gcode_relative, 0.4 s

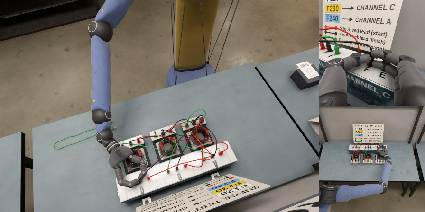R 1050 -538 119, 84 53 -5, 53 -84 3, 1, tips 0 -14 159, 15 8 160, -15 11 161. Base. Camera 1163 -426 992, -46 2 -89, 14 99 -5

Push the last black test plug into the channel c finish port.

G91 G1 X0.4 Y0.0 Z0.8 A0.0 B0.0 C0.0 S17.3
M100 (thumb) 0.0 -23.2 10.7
M100 (index) 0.0 23.9 7.2
M100 (middle) 0.0 22.4 6.8
